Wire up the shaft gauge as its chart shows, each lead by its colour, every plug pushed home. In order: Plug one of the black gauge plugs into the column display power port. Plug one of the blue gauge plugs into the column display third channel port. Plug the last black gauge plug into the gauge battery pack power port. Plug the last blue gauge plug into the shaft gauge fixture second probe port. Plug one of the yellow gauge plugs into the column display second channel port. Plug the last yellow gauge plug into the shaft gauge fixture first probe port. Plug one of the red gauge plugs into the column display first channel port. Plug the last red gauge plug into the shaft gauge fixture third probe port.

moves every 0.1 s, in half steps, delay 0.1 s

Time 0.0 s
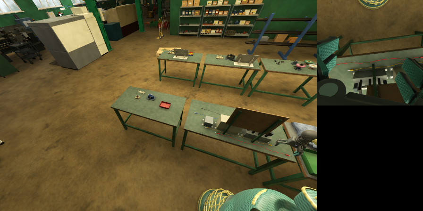C547 R756747341500600500430500572112e795680228

hold
B498500504
B494500513
B488500526
R496498500 B481499539
R493498501 B476499551
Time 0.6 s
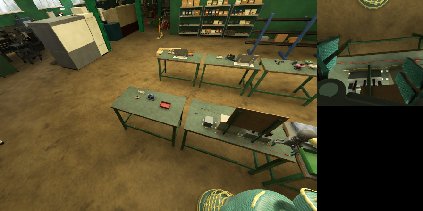C547 R747748342500600500427500568112e794680230

B471498559
B468498567
R498500499 B466498570
B464498573
B464498574
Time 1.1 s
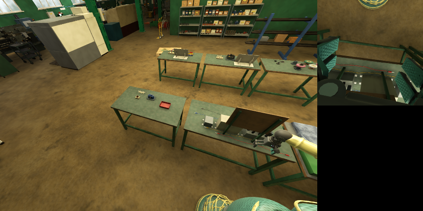C547 R706747342500600500412500548112e780680244

B465498572
B468498566
B472498558
B476499548
B481499537
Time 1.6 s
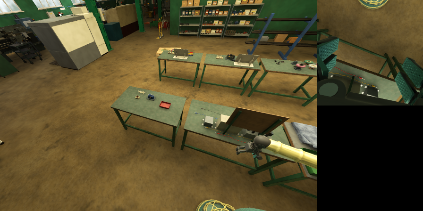C547 R666747331500600500403500524112e761680256

R503500499 B487499526
B494500513
R505500502 B501500506
B507500509
B513500517
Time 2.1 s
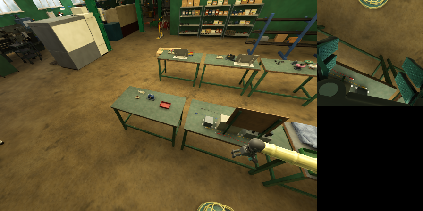C547 R656747327500600500402500517112e755680258

R497502503 B519500526
R494502504 B525500534
R497502503 B531501542
B537501550
B542502555
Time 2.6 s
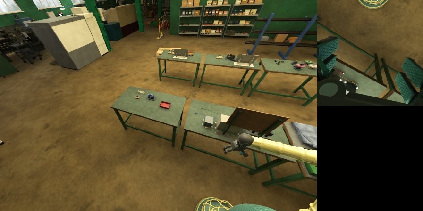C547 R641747339500600500400500505112e749680280

B546502562
B549503566
R496500500 B553503571
B556504574
B558504578
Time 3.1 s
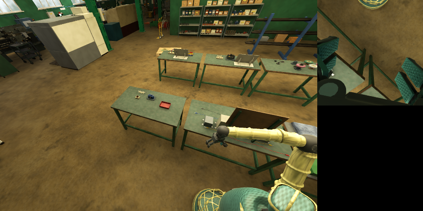C547 R607747356500600500402500480112e727680324

B560504578
B561504580
B561505582
B561505582
B560505578
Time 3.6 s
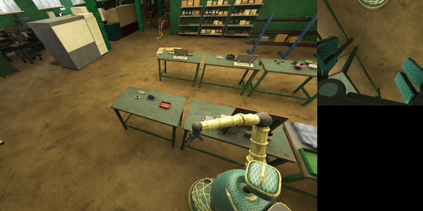C547 R560747365500600500413500451112e685680371

B558504575
B556504572
B553504570
B550503565
B546503559
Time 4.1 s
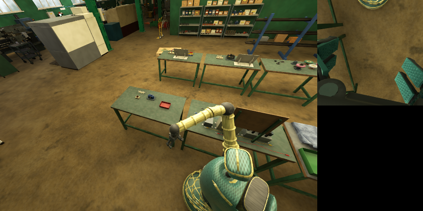C547 R516747361500600500430500428112e633680402

B541503555
R503498499 B536502547
B531502539
B525501533
R503500499 B519501524
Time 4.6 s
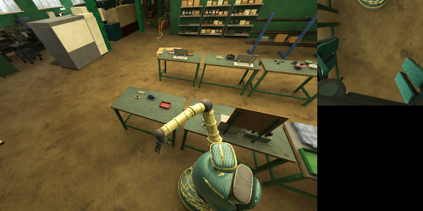C547 R489747351500600500445500416112e594680414

B513501517
R504498500 B507501510
B503501504
B503501502
B506501502
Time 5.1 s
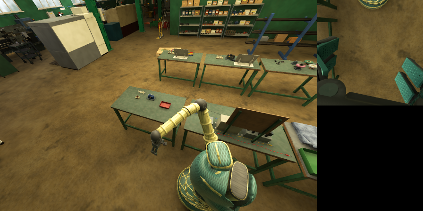C547 R483747349500600500449500414112e583680416

B510501502
B514501501
B518501501
B522501501
B525501500
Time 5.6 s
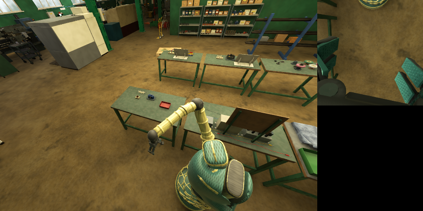C547 R476747351500600500450500413112e575680419

B528500500
B532500500
B536500502
B539500503
B542500503
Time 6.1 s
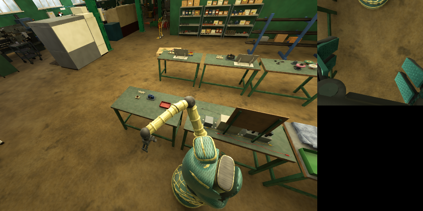C547 R460747357500600500452500412112e559680427

B545500504
B547500505
B550500505
B554500506
B556500507
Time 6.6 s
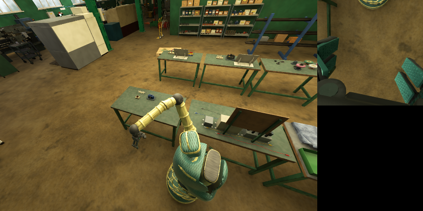C547 R436747366500600500454500411112e534680438

B558500508
B560500509
B563500510
B565500511
B567500511
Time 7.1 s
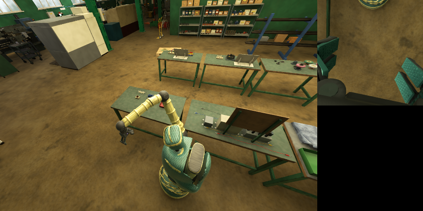C547 R405747376500600500457500410112e501680452

B568500512
B570501513
B571501513
B572500511
B573500512
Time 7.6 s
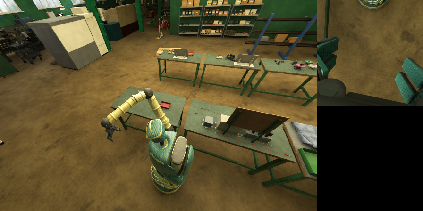C547 R368747386500600500461500408112e461680466

B574501514
B574501514
B575501512
R500500500 B575501512
B575501512
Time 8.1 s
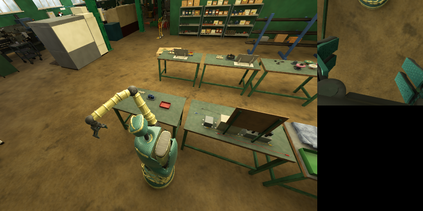C547 R329747395500600500466500406112e418680479

B574501512
B575501512
B574501512
B573501512
B573501512
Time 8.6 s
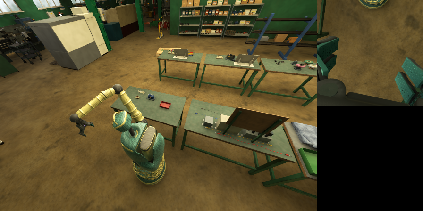C547 R289748402500600500471500404112e374680490

B572501512
B570501511
B568501511
B567501511
B566501510
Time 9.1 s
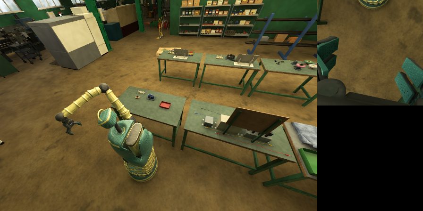C547 R251747406500600500475500403112e331680498

B563501510
B561501510
B559500509
B557500508
B555501510
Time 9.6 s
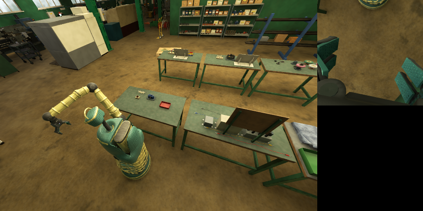C547 R218747409500600500479500402112e294680505

B551501510
B548500507
B546500506
B543500508
B540500508
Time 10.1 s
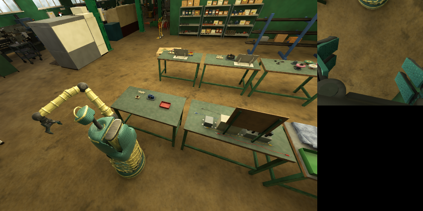C547 R191747410500600500482500402112e263680508

B537500507
B533500506
B530500505
B527500505
B523500504
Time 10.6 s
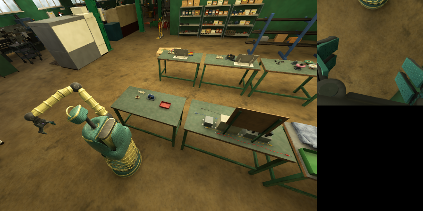C547 R172747411500600500484500401112e241680510

B519500503
B516500503
B512500503
B508500502
B505500502
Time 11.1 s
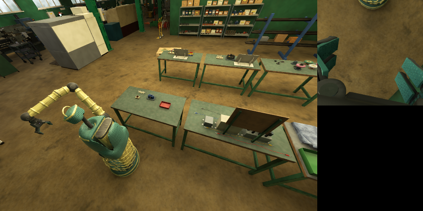C547 R163748411500600500485500401112e230680511

hold
hold
hold
B503500497
B509500491
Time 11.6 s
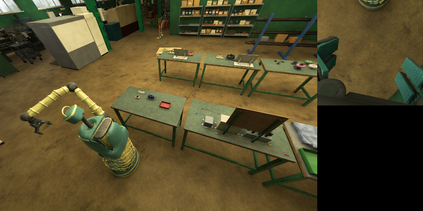C547 R163747411500600500485500401112e229680511

B516500484
B524499477
B532499469
R498500504 B538499464
B544498457
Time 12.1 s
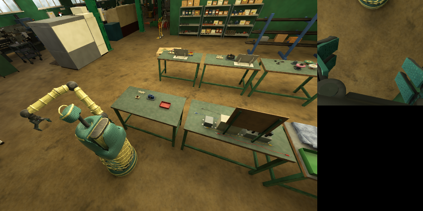C547 R150747424500600500477500403112e225680517

B551498451
B556497449
B560497444
B564497441
B566496438
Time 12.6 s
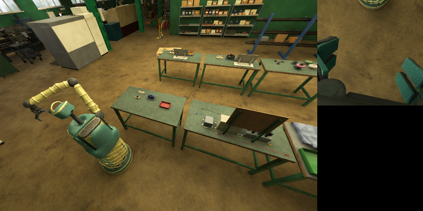C547 R125747461500600500458500409112e217680537

B569496435
R501500503 B570496436
B571496434
B570496435
B569496436
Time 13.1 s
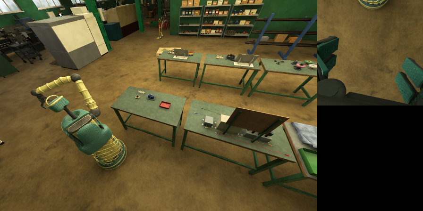C547 R104747513500600500437500422112e212680563

B566496438
B563496441
B559496446
B555497451
B550497456
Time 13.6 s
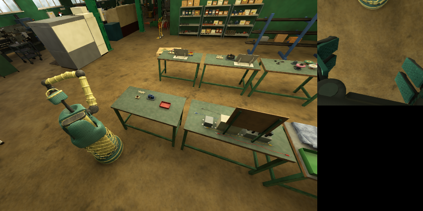C547 R097748564500600500421500439112e214680588

B544498460
B537498466
R500498496 B530498472
B523499480
B516499488
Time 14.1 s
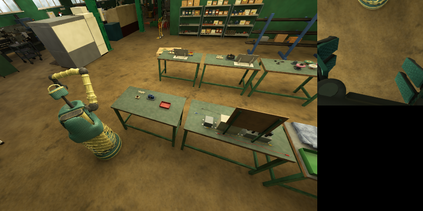C547 R098747595500600500413500450112e218680604

R497500497 B508499493
hold
hold
hold
hold
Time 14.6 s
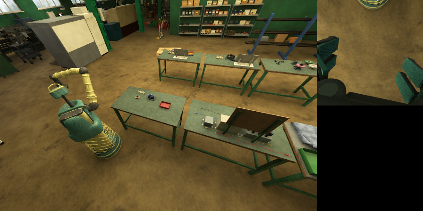C547 R098747598500600500413500452112e218680607

hold
hold
hold
hold
hold
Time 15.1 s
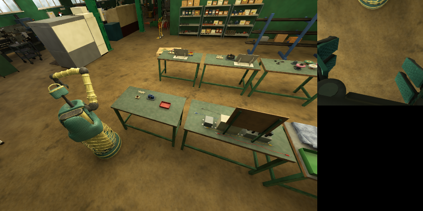C547 R098747598500600500412500452112e218680607

B501500500
B504500498
B508500496
B512500495
B516500493
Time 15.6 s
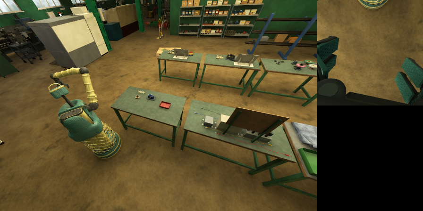C547 R098747602500600500412500453112e218680608

B520500492
B524500490
B528500488
B532500486
B535500484
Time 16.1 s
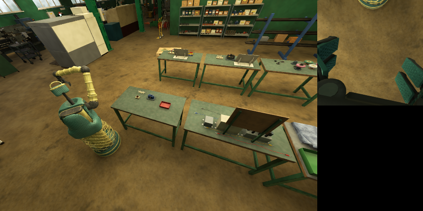C547 R098747618500600500409500458112e218680617

B539500481
B542500478
B545500476
B549499473
B552499471
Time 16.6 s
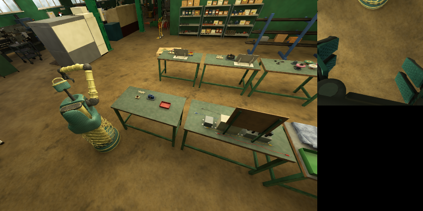C547 R099747645500600500406500466112e218680634

R501500503 B554499471
B557499468
B560499466
B562498464
B564498462
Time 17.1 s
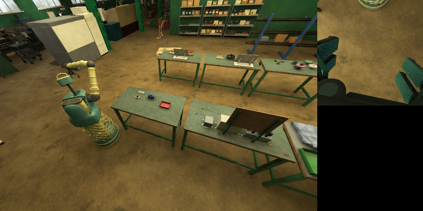C547 R104747684500600500403500477112e221680657

R503500499 B566498464
B568498462
B570498461
B571497460
B572497459
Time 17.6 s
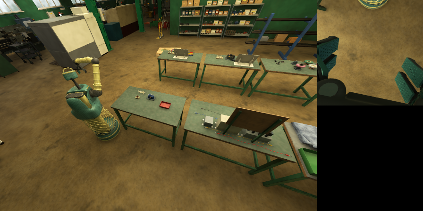C547 R117748728500600500400500492112e229680684

B573497460
B574497459
B574497459
B574497459
B574497459
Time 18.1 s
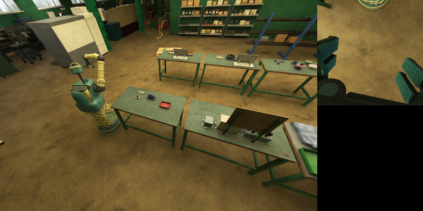C547 R139748773500600500400500508112e242680711

B574497459
B574497460
B573497460
B573497460
B572497461
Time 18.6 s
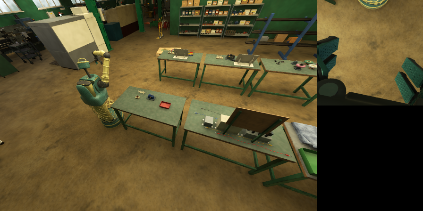C547 R167748815500600500403500524112e259680737

B570497462
B568497463
B567497463
B565498465
B563498467
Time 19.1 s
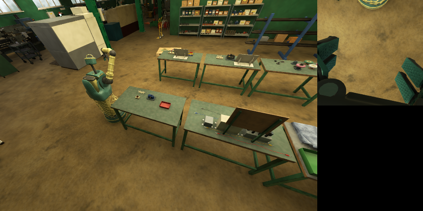C547 R199747849500600500408500538112e279680758

B561498467
B558498469
B555498470
B553498472
B550498474
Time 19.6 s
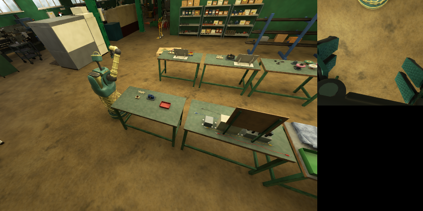C547 R231748874500600500413500550112e298680774

B547499476
B543499479
B540499479
B536499481
R497498501 B533499484
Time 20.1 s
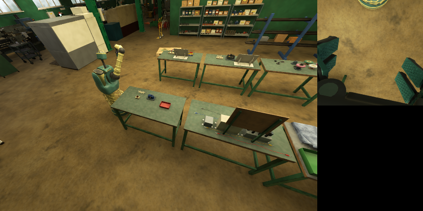C547 R256747890500600500418500558112e314680785

B529499486
B525500488
B522500491
B518500491
B513500493
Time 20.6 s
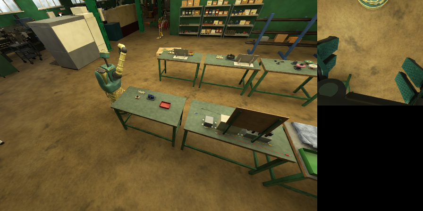C547 R271747898500600500422500562112e324680791

B509500495
B506500496
R498500499
B504500495
B509500491
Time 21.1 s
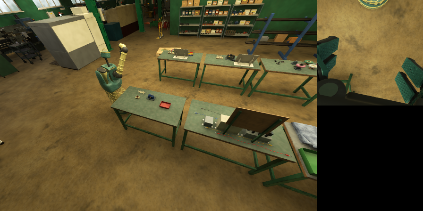C547 R275748901500600500422500563112e327680793

B515500489
B521500486
B527500483
B532499480
R502500501 B537499476
